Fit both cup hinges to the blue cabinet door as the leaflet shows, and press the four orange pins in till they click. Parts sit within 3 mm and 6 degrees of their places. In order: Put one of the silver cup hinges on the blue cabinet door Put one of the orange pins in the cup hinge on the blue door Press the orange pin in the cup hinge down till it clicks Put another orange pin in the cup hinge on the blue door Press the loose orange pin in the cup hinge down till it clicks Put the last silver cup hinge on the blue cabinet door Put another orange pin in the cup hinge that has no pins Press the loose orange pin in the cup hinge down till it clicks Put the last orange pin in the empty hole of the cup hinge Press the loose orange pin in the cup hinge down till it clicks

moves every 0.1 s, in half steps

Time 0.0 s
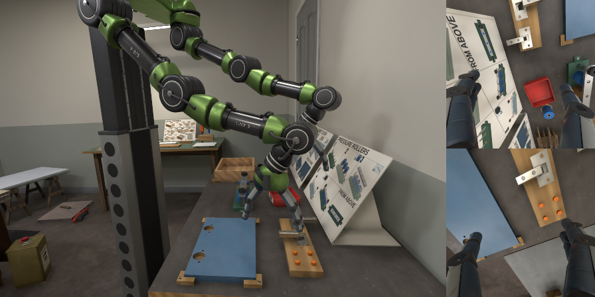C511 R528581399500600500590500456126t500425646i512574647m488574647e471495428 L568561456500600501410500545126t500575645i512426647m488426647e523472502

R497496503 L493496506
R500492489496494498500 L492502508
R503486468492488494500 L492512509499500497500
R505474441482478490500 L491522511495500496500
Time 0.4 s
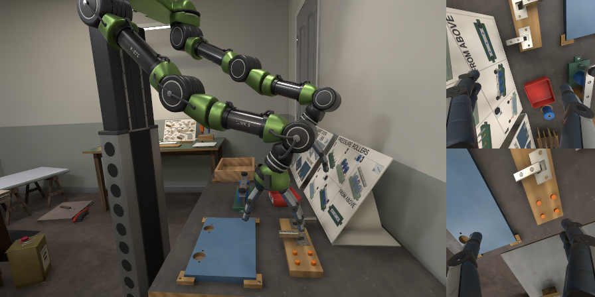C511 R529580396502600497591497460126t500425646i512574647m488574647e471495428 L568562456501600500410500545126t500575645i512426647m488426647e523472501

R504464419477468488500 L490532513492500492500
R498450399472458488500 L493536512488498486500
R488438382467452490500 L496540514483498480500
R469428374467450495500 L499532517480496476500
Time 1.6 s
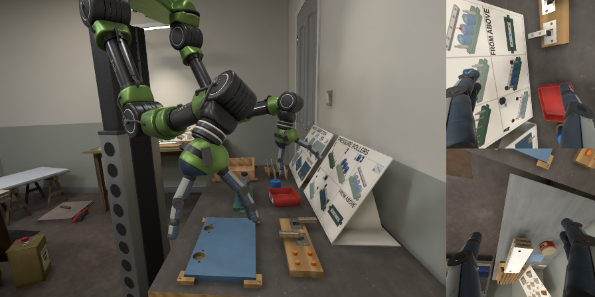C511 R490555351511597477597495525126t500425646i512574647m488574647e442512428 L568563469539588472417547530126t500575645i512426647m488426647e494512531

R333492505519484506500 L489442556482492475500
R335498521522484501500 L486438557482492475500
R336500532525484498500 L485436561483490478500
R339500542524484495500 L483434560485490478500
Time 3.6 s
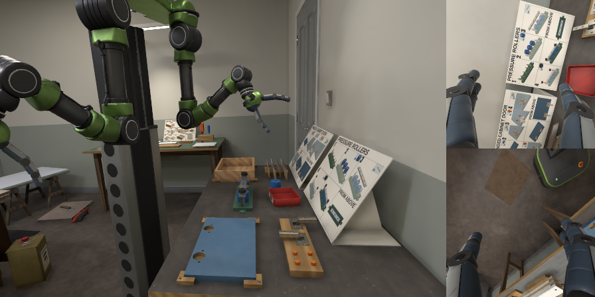C511 R379540370500600501578499562126t500425646i512574647m488574647e411522456 L555519505578551463444583497126t500575645i512426647m488426647e457522558

R497498501499500502500
hold
R499498502
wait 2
R498498504 L498498504
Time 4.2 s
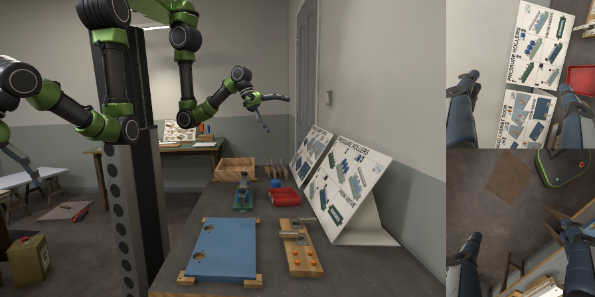C511 R378539370500600500578500562126t500425646i512574647m488574647e411522456 L555519505578551463444583497126t500575645i512426647m488426647e456522558

hold
R498498504 L498498504
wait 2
B500500501
B499501506
B497503515
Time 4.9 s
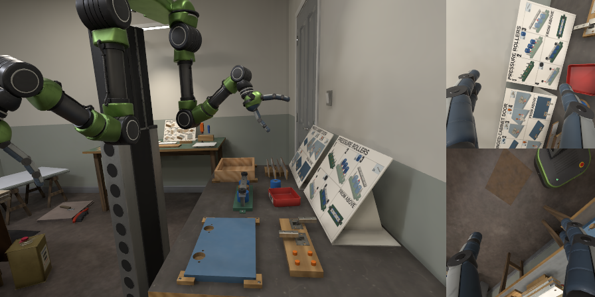C511 R380540370500600500577500563126t500425646i512574647m488574647e412522456 L555519507578551464444583497126t500575645i512426647m488426647e456522558

B495505526
B494507536
B492508545
B490510553
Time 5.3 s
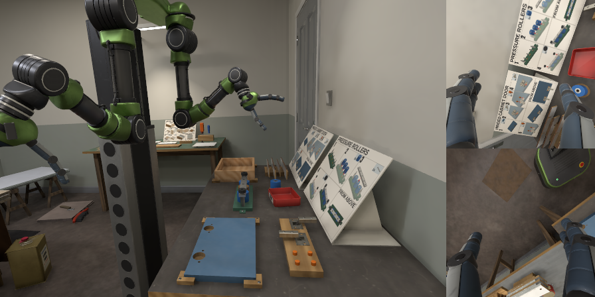C511 R396539371500600500570500572126t500425646i512574647m488574647e416522459 L554519527582551473445583490126t500575645i512426647m488426647e450522566

B488511561
L497498503 B487512568
B487513573
B486514577
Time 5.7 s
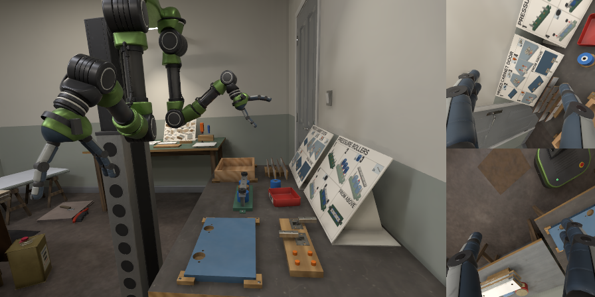C511 R423539376500600500553500585126t500425646i512574647m488574647e425522467 L546518562586551491448583479126t500575645i512426647m488426647e437522578

B485514580
B484514582
B485514582
B485514580
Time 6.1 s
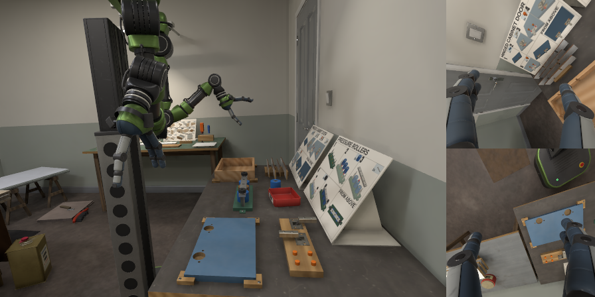C511 R453539390499600500531500595126t500425646i512574647m488574647e433522478 L527519600585551512455583467126t500575645i512426647m488426647e418522589

B486514577
B486513573
B487512567
B489511561
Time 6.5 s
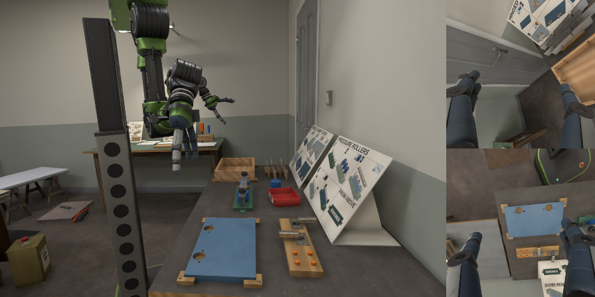C511 R475539408499600500511500599126t500425646i512574647m488574647e437522490 L504519628581551529463583458126t500575645i512426647m488426647e399522594

B491510553
B492508545
B493507536
B495505526
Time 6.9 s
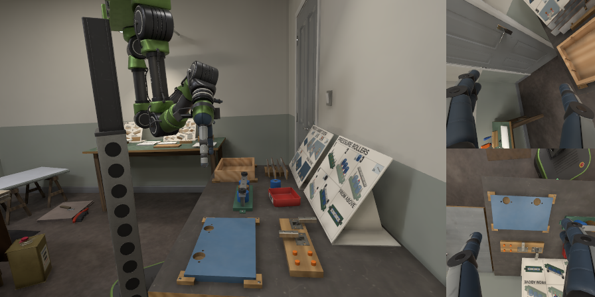C511 R487539420499600500498500600126t500425646i512574647m488574647e439522498 L487519642577551539468583454126t500575645i512426647m488426647e386522596

B498503515
hold
hold
hold
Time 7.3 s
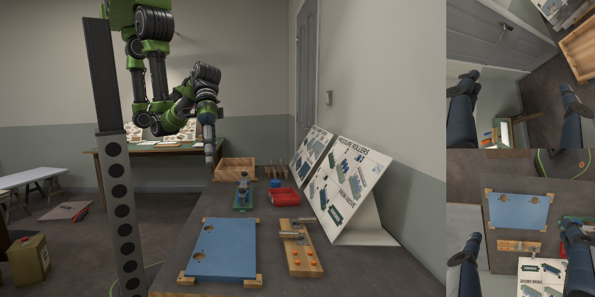C511 R488539422499600500496500600126t500425646i512574647m488574647e439522499 L485519644576551541469583453126t500575645i512426647m488426647e384522596

hold
hold
hold
R496500500 L496500500
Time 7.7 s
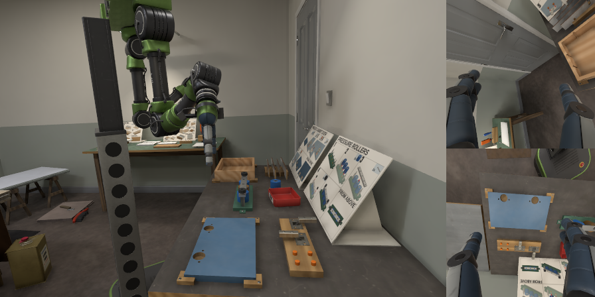C511 R488539422500600500496500600126t500425646i512574647m488574647e439522499 L485518644576551541469583454126t500575645i512426647m488426647e384522596

R497508501e500510500 L497508501e500510500
R498522499e500524500 L498522499e500524500
R498540499e500540500 L498540499e500540500
R498554499e499550502 L498554499e496550498
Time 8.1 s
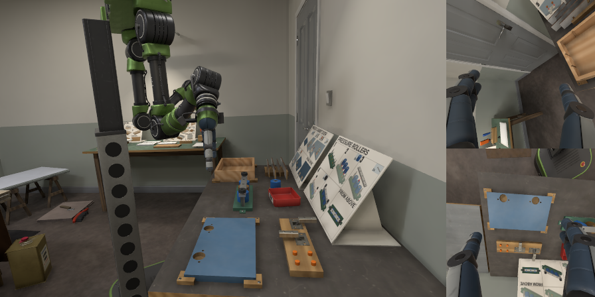C511 R488544422499600500496500600126t500425646i512574647m488574647e439525499 L485523644576551541469583454126t500575645i512426647m488426647e384525596

R497564501e496554505 L497564501e493554497
R497562501e497554503 L497562501e494554498
R497556501e499554502 L497558501e498554499
R498554499e500554500 L497556501e498554499
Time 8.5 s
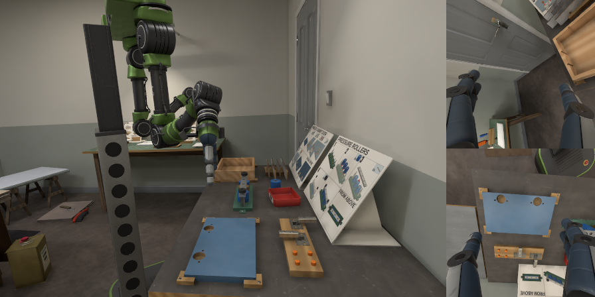C511 R488553422500600500497500600126t500425646i512574647m488574647e438534500 L485532644576551541469583454126t500575645i512426647m488426647e383534596

R498554499e500554500 L498554499e500554500
R498552499e500554500 L498552499e500554500
R497552501e500554500 L498550499e500554500
R497552501e500554500 L497552501e500554500
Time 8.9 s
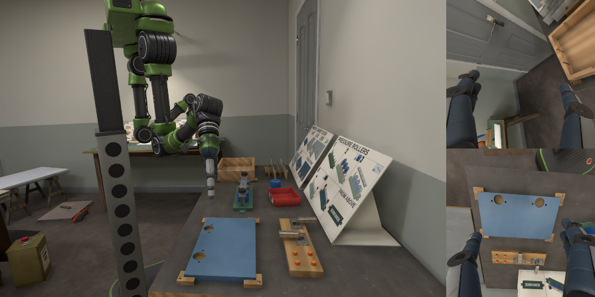C511 R488563422500600500496500600126t500425646i512574647m488574647e438543500 L485543644576551541469583454126t500575645i512426647m488426647e383543596

R497552501e500554500 L497552501e500554500
R497548501e501554498 L497548501e502554501
R498536499e504552495 L498538499e507552503
R498522499e504536495 L498522499e507536503
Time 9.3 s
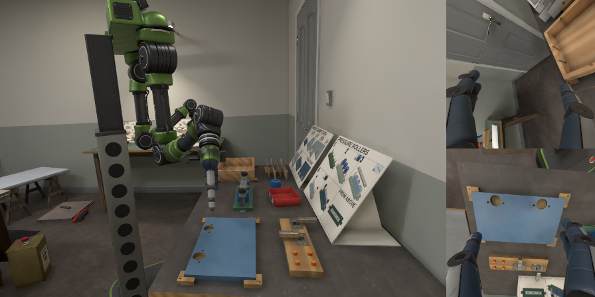C511 R488571422499600500496500600126t500425646i512574647m488574647e439552500 L485550644576551541469583454126t500575645i512426647m488426647e383552596

hold
hold
hold
hold
hold
L497500501
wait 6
R515494500500502500500t500502500i500498500m500498500
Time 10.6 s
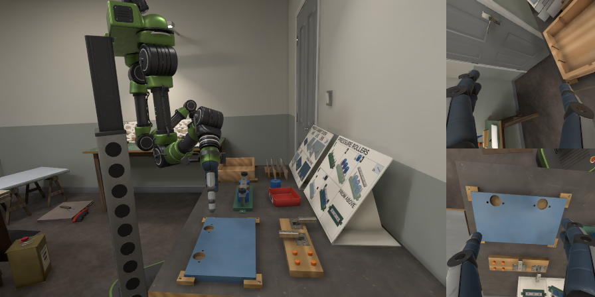C511 R488572422499600500496500600126t500425646i512574647m488574647e439554499 L485551644576551541469583454126t500575645i512426647m488426647e384554596

R534492497503504499500t500511500i500489500m500489500
R561492495503506499500t500512500i500488500m500488500
R583496494503506499500t500511499i500489499m500489499
R603502492503508499500t500510499i500490499m500490499
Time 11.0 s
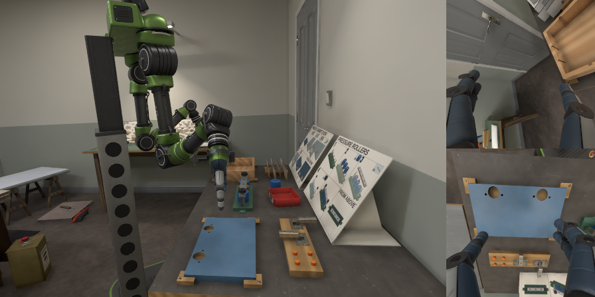C511 R497571421500600501499499600107t500437646i512561647m488561647e444554494 L485551644576551541469583454126t500575645i512426647m488426647e384554596

R619506492503508499500t500511500i500489500m500489500
R626512491503510499500t500512500i500488500m500488500
R628518491501510498500t500513499i500487498m500487498
R628528491501510498500t500512495i500488494m500488494
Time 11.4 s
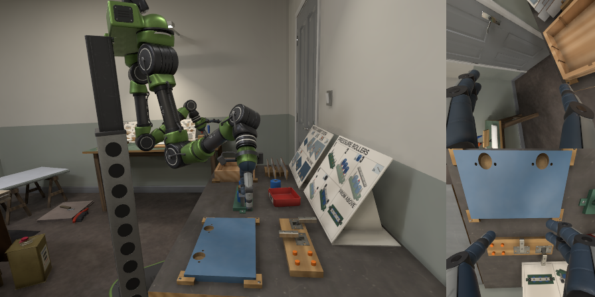C511 R518573419500600503505497600079t500451645i512547646m488547646e457551485 L485551644576551541469583454126t500575645i512426647m488426647e384554596

R625536493498508499500t500513488i500487487m500487487
R618548494498508499500t500513485i500488486m500488486
R609560494496508498500t500511489i500489490m500489490
R587568496t500511495i500490496m500490496
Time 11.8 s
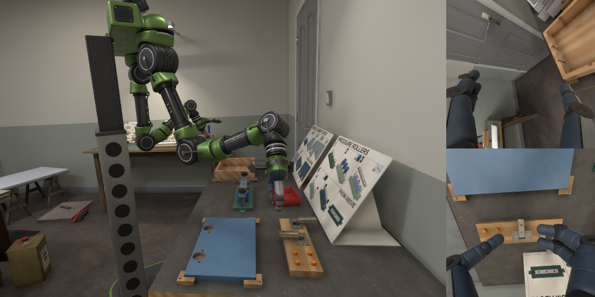C511 R538581418499600502510498600046t500468631i512531632m488531632e470546480 L485551644576551541469583454126t500575645i512426647m488426647e384554596

R562572496496506498500t500500499i500500499m500500499
R536564498t500509496i500493498m500493498
R515552500t500503498i500498499m500498499
R506532501t500511496i500492498m500492498
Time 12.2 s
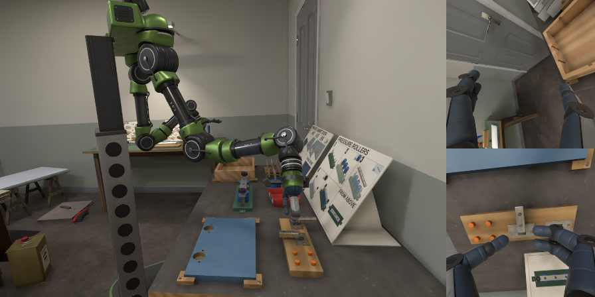C511 R547592417499600501512499599032t500476628i512524630m488524630e475544478 L485551644576551541469583454126t500575645i512426647m488426647e384554596

Rt500500502i500499501m500499501
Rt500503499i500497499m500497499
R497498501498500499500t500497502i500501501m500501501
hold
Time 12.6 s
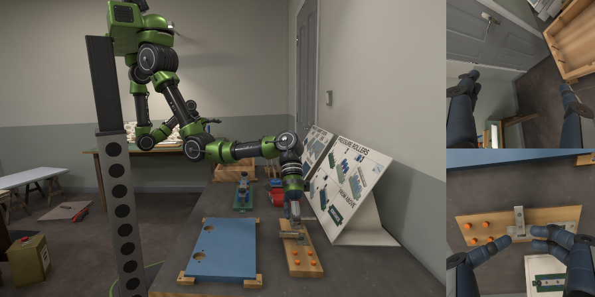C511 R547594417500600500512500599026t500478628i512522630m488522630e475544478 L485551644576551541469583454126t500575645i512426647m488426647e384554596

hold
hold
R497512501
R496528500
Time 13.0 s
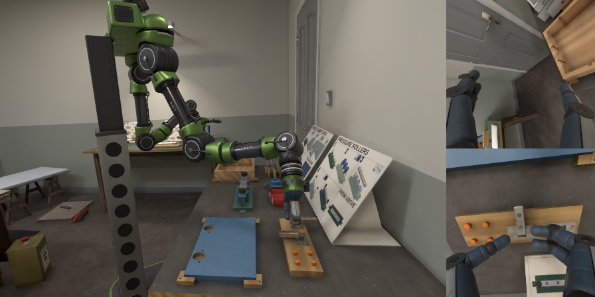C511 R547595417500600500512500599029t500476629i512522630m488522630e475544479 L485551644576551541469583454126t500575645i512426647m488426647e384554596

R496542500
R496546500
R497542501
R497536501t500504500i500496500m500496500
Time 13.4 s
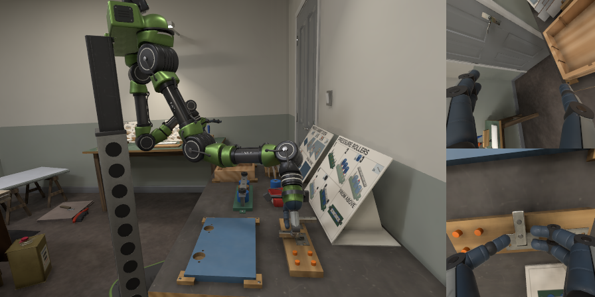C511 R547603417500600500512500599029t500476629i512522630m488522630e475544479 L485551644576551541469583454126t500575645i512426647m488426647e384554596

R497524501i500495500m500495500
R497514501t500504500
R497506501t500504500i500495500m500495500
Rt500504500i500495500m500495500
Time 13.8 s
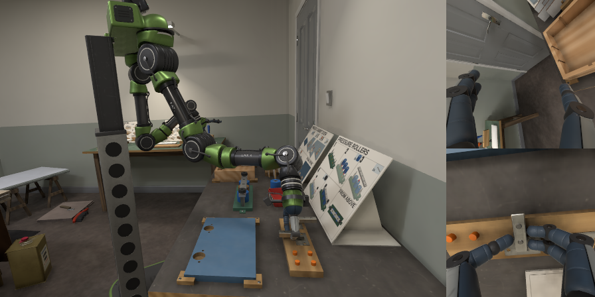C511 R547606417500600500512500599018t500482629i512517630m488517630e475544479 L485551644576551541469583454126t500575645i512426647m488426647e384554596

Rt500504500i500495500m500495500
Rt500504500i500495500m500495500
Rt500503499i500498499m500498499
Rt500510494i500493496m500493496
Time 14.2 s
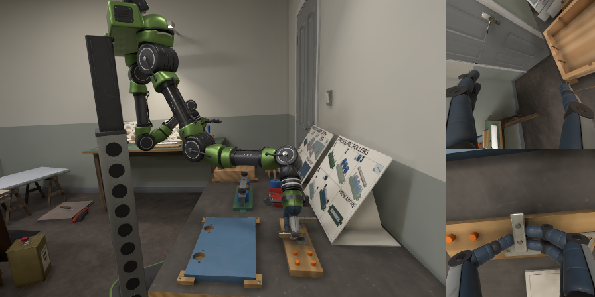C511 R547606418500600500512500599013t500484630i512514631m488514631e475544479 L485551644576551541469583454126t500575645i512426647m488426647e384554596

Rt500516489i500488493m500489493
Rt500517487i500487492m500487492
R497492501t500517489i500486493m500486493
R497484501t500516490
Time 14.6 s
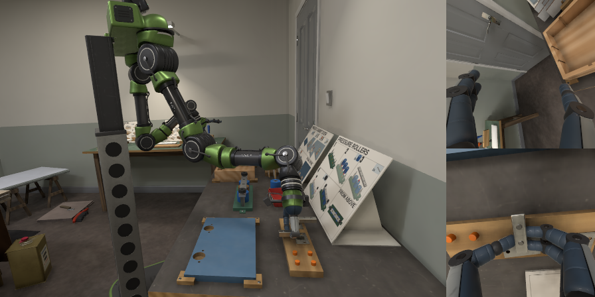C511 R547606418500600500512500599011t500486627i512514630m488514630e475544479 L485551644576551541469583454126t500575645i512426647m488426647e384554596

R497476501i500486493
R500472500
R493468501
R482466506
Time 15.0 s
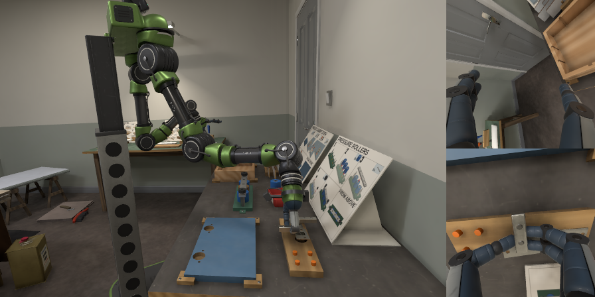C511 R547602418500600500512500599011t500486627i512514630m488514630e474544479 L485551644576551541469583454126t500575645i512426647m488426647e384554596

R462464512503500499500
R438468519
R414474528
R394478535504500500500
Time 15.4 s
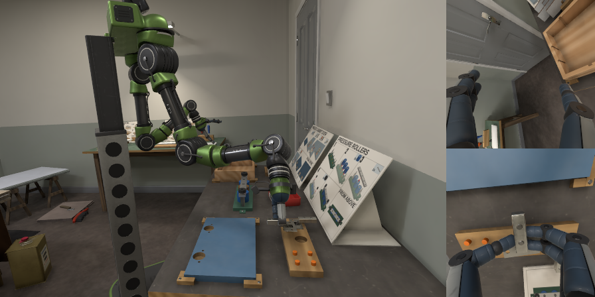C511 R539597420501600501512499599011t500486627i512514630m488514630e467548482 L485551644576551541469583454126t500575645i512426647m488426647e384554596

R381482538
R377486539
R374492540504502502500t500515491i500486492m500485492
R374496540
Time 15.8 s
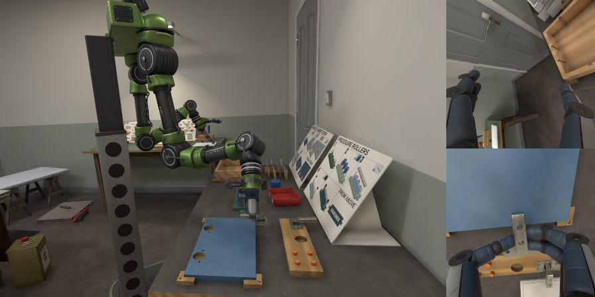C511 R516595428501600503513497599010t500486627i512514630m488514630e451553491 L485551644576551541469583454126t500575645i512426647m488426647e384554596

R374498540
R374502540503500499500
R374504540
R376508541503500499500
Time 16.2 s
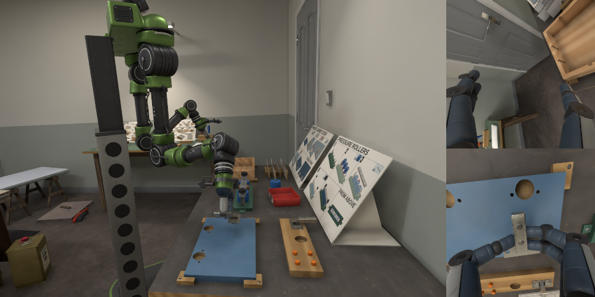C511 R495595434501600504513496599010t500486627i512514630m488514630e434554503 L485551644576551541469583454126t500575645i512426647m488426647e384554596

R384510537
R397514532
R417518526
R442522519
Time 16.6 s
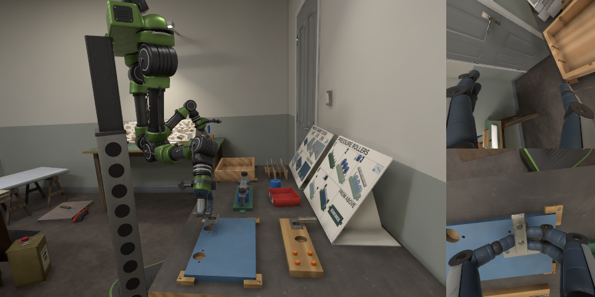C511 R479598440502600505513495599010t500486627i512514630m488514630e423552516 L485551644576551541469583453126t500575645i512426647m488426647e384554596

R462520512
hold
Rt500514492m500485491
R498502499
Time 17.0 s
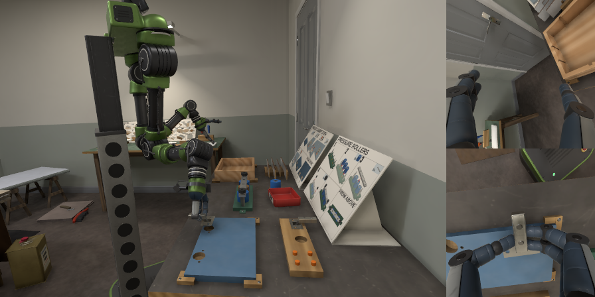C511 R476600441501600505513495599011t500486627i512514630m488514630e421550520 L485551644576551541469583454126t500575645i512426647m488426647e384554596

hold
hold
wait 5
R499508497503500497500
R499516497505498498500
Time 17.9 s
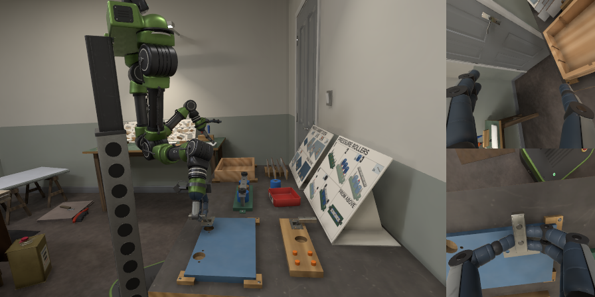C511 R476600441502600505513495599011t500486628i512514630m488513630e421550520 L485551644576551541469583454126t500575645i512426647m488426647e384554596

R499520497
R498516499
R497514501
R497512501
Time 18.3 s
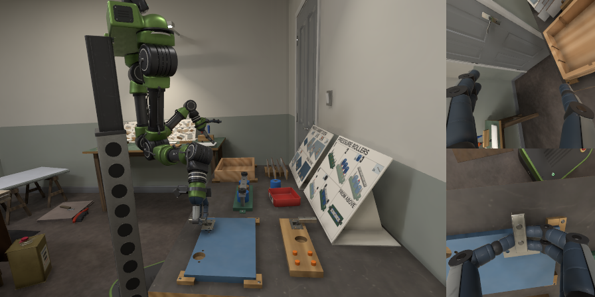C511 R476603440502600507512493599011t500486628i512514630m488513630e422551520 L485551644576551541469583454126t500575645i512426647m488426647e384554596

R500512500t500514493i500485491
R500512500
R500512500
R498512499
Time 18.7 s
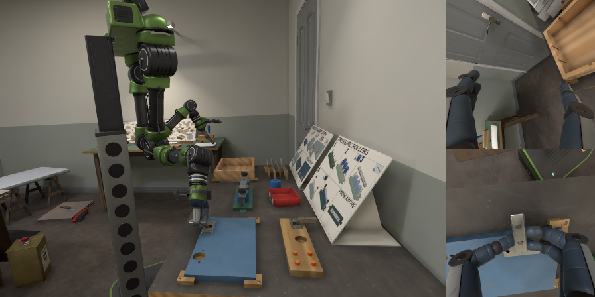C511 R476606441502600507512493599011t500485628i512513630m488513630e421551520 L485551644576551541469583454126t500575645i512426647m488426647e384554596

R498508499
hold
R500504500
hold
hold
